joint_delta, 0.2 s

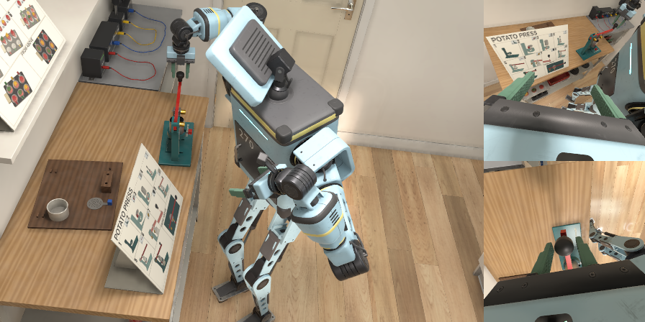R joints 82 139 -66 135 -72 87 117, 106 -530 243, 0 0 -100, -88 48 0, 44. L joints 74 67 -11 121 -51 91 -9, 308 254 445, 16 -76 -62, -97 -25 5, 110. Torso joints 504. Base. Camera 974 1062 1533, -44 -57 -70, -84 54 10

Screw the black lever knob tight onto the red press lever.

R539488490500489531229500 L500500500500500500500500
